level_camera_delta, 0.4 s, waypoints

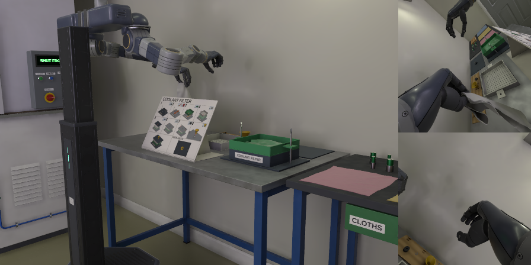R 75 -2 1910, 38 71 60, 38 -71 60, 25, tips 15 26 124, 21 67 125, 4 67 125, -13 67 122, -27 69 109. L -79 93 2124, 36 93 -2, -77 31 56, 0, tips 15 -37 123, 17 -51 125, 3 -47 125, -13 -47 122, -27 -49 110. Base. Camera 1270, 0 17 99, 100 1 0

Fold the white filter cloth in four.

R500500501500500500501t500500500i500500500m500500500r500500500 L480499505500500500500t502482493i502516493m502507496l500500500 B511484500
